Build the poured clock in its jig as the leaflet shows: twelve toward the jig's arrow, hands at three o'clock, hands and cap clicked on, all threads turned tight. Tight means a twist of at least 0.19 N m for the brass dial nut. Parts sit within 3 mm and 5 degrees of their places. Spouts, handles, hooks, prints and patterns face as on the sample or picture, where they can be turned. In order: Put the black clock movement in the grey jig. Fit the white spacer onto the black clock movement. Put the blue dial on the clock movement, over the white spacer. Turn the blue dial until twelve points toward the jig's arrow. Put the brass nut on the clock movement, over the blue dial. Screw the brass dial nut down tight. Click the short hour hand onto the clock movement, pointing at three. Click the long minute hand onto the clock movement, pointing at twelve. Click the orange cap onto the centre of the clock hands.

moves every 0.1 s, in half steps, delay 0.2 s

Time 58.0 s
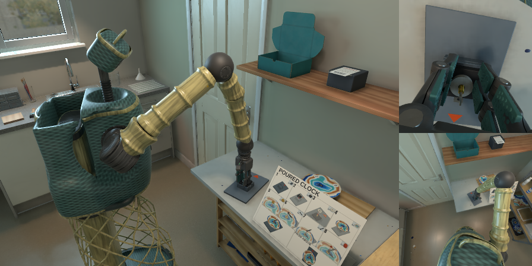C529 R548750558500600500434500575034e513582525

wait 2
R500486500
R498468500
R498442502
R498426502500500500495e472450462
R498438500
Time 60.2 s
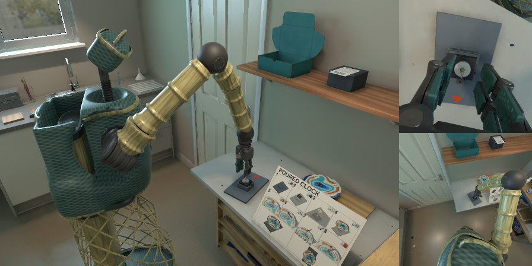C529 R548734558500600500434500575040e506571518

R558496507540536476500
R566494515548542474500
R570494525552544475500
R574498525554548477500
R576504521558550479500
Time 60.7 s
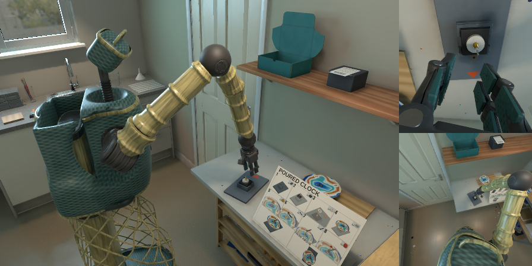C529 R560733560520595526453486587040e509571507

R576508515560554479500
R576510509560558481500
R576510507560564483500
R576510505560566485500
R576512501558568485500e550610481
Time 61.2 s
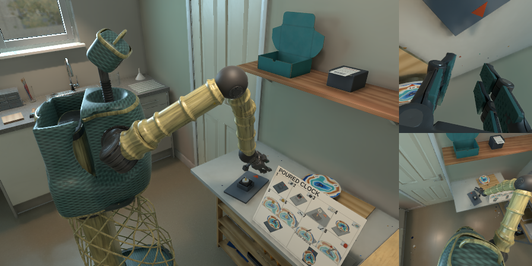C529 R581735565556566550490446583040e523588490

R576516497554570485500e546612502
R574518497548570487500
R572522495542568486500
R568526491536566484500
R560530487530566482500
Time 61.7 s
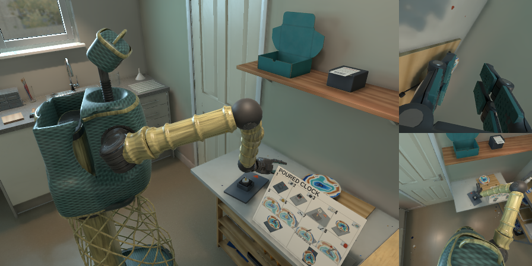C529 R602738565590535527522412541040e536617486

R542536484526562482500
R522538484522556484500
R510530486516542486500
R506518492510528490500
R502508496
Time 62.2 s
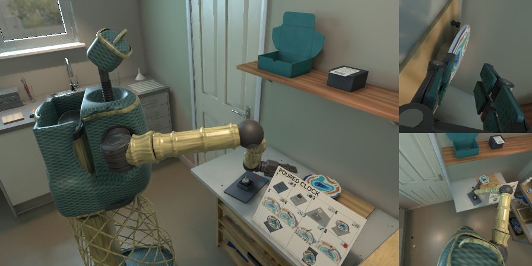C529 R616747561596519479520402502040e541644497

R500504500502504498500
hold
hold
hold
hold
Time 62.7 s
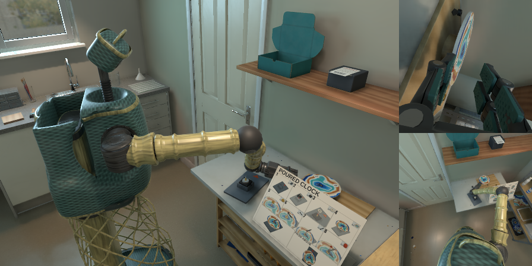C529 R616749560593516468515401495040e541651501

R500498500
R500498496
R500498496
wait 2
R500506502500500500478
R504514502
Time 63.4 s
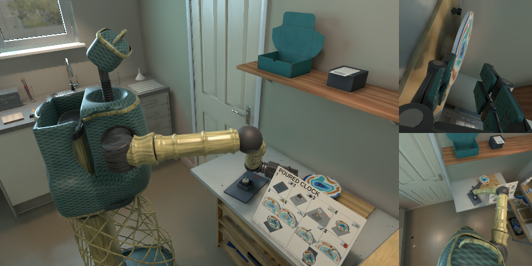C529 R617749559593516468515401495040e541651501

R510524500
R518530498500498500500
R526530496
R532520492
R534510490
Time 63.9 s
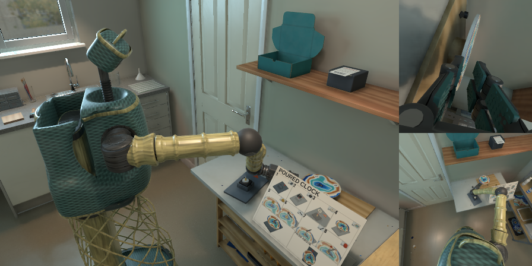C529 R620755559594516468515401495018e541655502

R530506490
R524504490
R518504492
R512502496
R506500498
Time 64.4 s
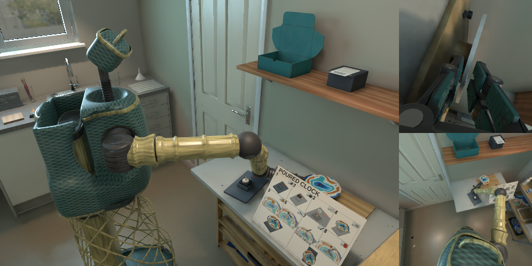C529 R627757557594516468515401495018e541658502

R502500500
hold
hold
R500498500500500500482
hold
hold
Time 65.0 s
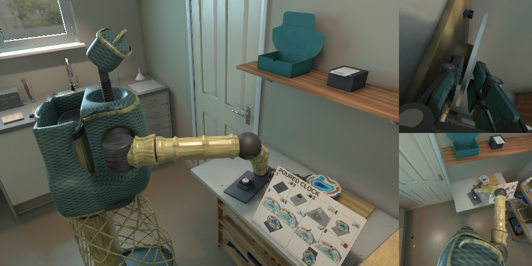C529 R629758556594516469515401495018e541659502

hold
hold
hold
hold
R498488502500500496500
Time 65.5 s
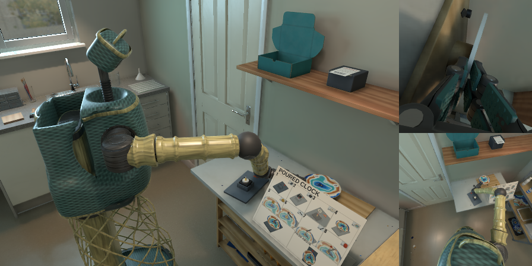C529 R629757556594514469514401496007e541659502

R498470502498500490500
R498440502496500484500
R492410502492500478500
R472396502494494482500
R448402501498484492500
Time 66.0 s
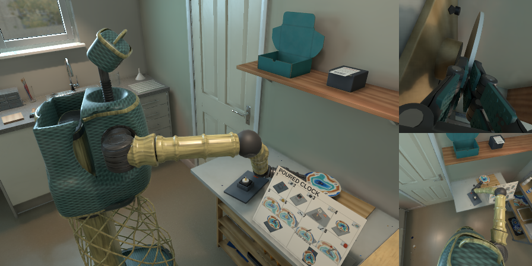C529 R629751557595507469507400498006e541656503

R424420495500474498500
R406444491500464498500
R394470489498458496500
R388492491500456498500
R386508491500454498500
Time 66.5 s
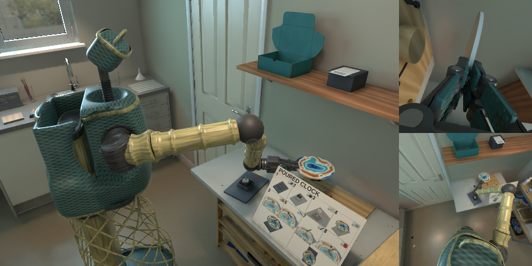C529 R613728556599500488500400500006e539632492

R386518491500454498500
R386524489500454498500
R386526487500454498500
R386524485500454498500
R386522481500456498500
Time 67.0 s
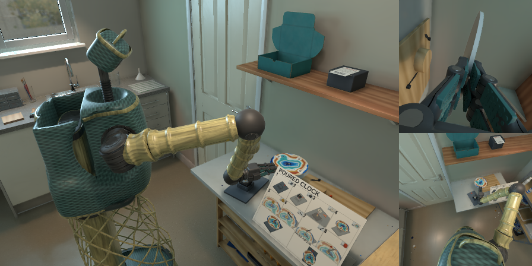C529 R582730553595500530500400500006e537623481

R388520473500454500500e498500494
R392520469500454500500e498502498
R406520469500456498500e500506500
R424520471502458498500e502510502
R452518480502468500500
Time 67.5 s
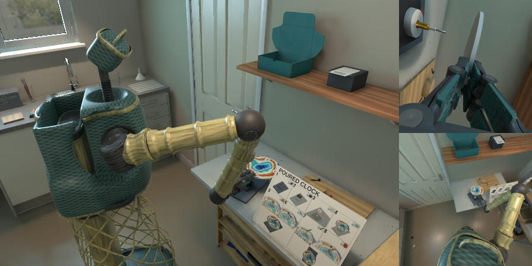C529 R555735548577500564500400500006e537622478

R474518488500480500500
R488512496
hold
R500500500
hold
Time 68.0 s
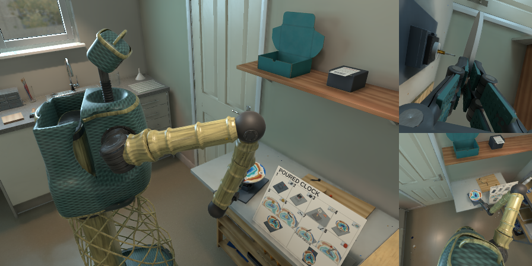C529 R540740542555499584500400499006e537624478

R500500502500498498500
hold
R500498500502500500500
hold
hold
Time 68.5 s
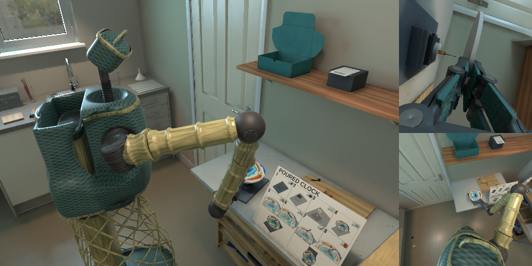C529 R540740542554499584499400500006e537624479

R496500500
R492502498
R492506496
R496508498
R498510500500498500500
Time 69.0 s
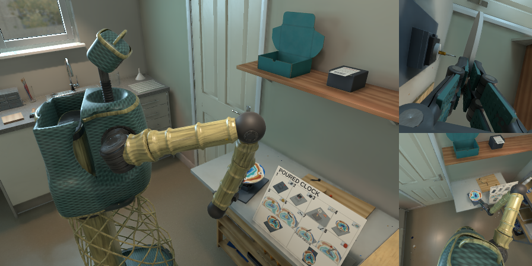C529 R539740542555499584500400499006e537625478

R498510500
R498510500
R500508500
R500508502
R500510502
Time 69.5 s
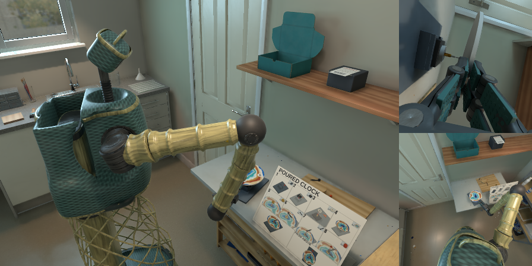C529 R539743541554500584500400500006e538627478

R500510500
R500510500
R500510500
R498510500
R498508500
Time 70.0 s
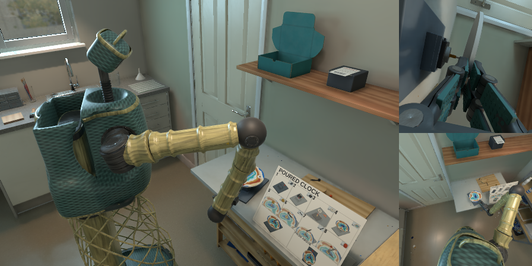C529 R539746541554500584500400500006e539630479

R500508502
R500510502
R500510500
R500510500
R500510500
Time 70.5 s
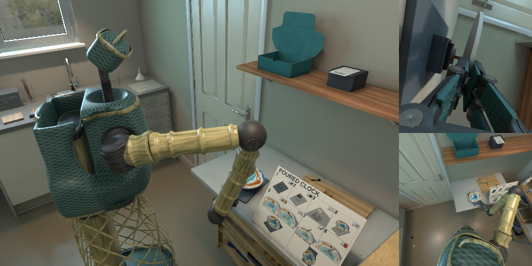C529 R539749541554500584500400500006e539633479

R498508502
R500508502
R500510500
R498510500
R498510500
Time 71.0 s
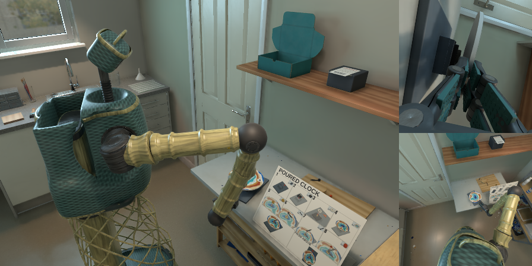C529 R539752541554500584500400500006e540636479

R500508502
R500504502
R502502502
hold
R500500502
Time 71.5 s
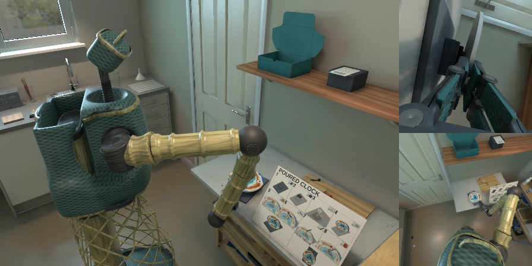C529 R539754541554499584500400500006e540639479

hold
hold
hold
R500500502498500500512
hold
hold
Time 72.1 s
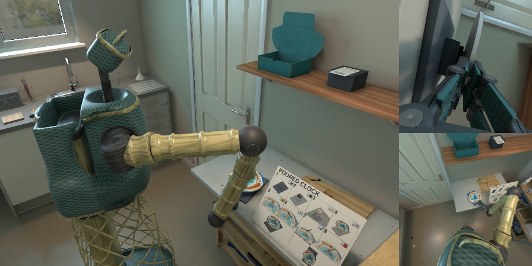C529 R539754542554499584499400499006e540639479

hold
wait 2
R496498494
R490498484
R480500470e500504490
R474498458500500502500
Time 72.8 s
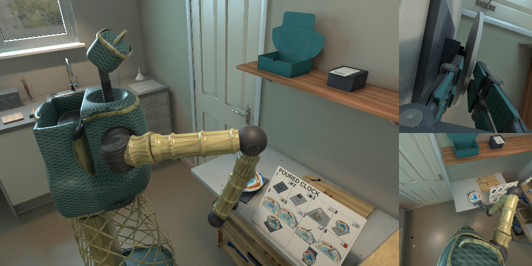C529 R539754541554500584499400500018e540639479

R472486452496500506500
R478470454488502510540e490440492
R488454470478504520540e482392532
R500446490470506530540e467352556
R514446512466510536532e451334567
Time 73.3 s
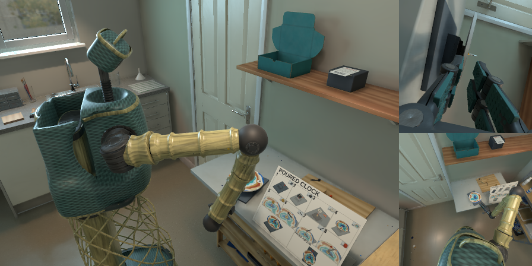C529 R533751530555506584504400504018e539633475

R524454526464514540500e435330581
R532466536465518546500e423340595
R538478544467522550500
R539488550467524550500
R537496550469524550500
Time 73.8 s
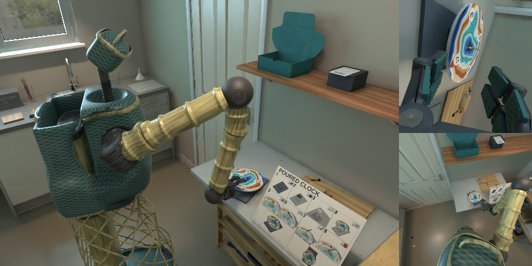C529 R537739533553548570539413530064e525592495

R531502550469522550500
R527504550470520546500
R525502550470518542500
R523500552468514540500
R520500550464512538500
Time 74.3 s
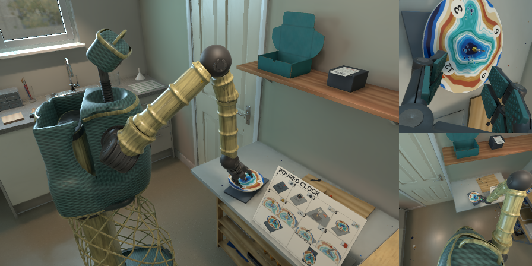C529 R547738547535584541579450536064e508571510

R516500544462510536500
R510498538464508532500e518528528
R504500528472504522500e514526528
R500502514482502512500e508518526
R500502504e504508514
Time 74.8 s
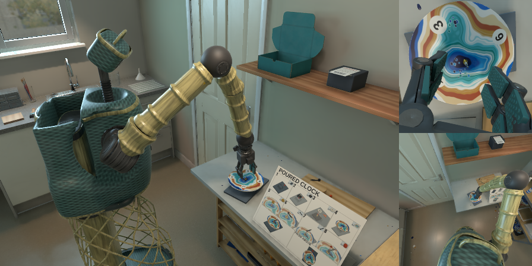C529 R552737559508599511593488535064e510574514

Re502502504
hold
R500500500500500502500
hold
R500500500500500500500
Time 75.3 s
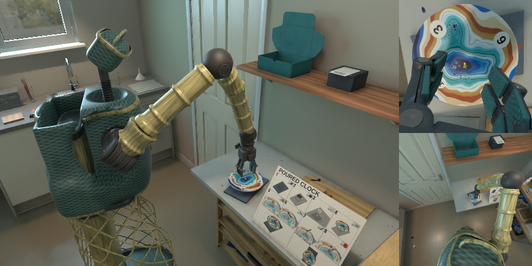C529 R553738562500600500594500534064e511576517

hold
R498500498
hold
R500500500
hold
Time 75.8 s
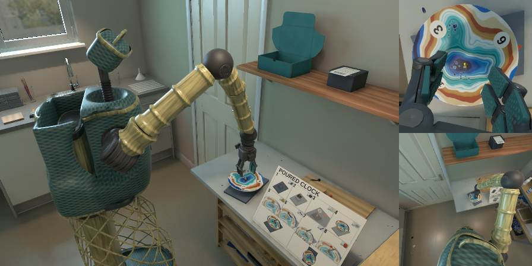C529 R553738562500600500594500534064e511576517

hold
R498504502
R498512500
R500522502
R500528502
R498530500
